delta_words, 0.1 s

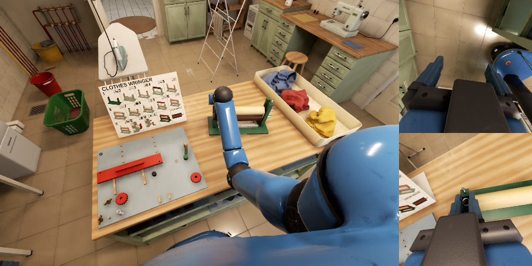R 90 597 671, -1 73 68, 100 0 2, 17. L -729 782 -36, 0 100 0, 94 0 35, 94. Base. Head -21 52. Camera 1624, 0 79 61, 100 0 0

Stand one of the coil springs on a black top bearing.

R right 0 open 15 L right 0 B500500500 E499500
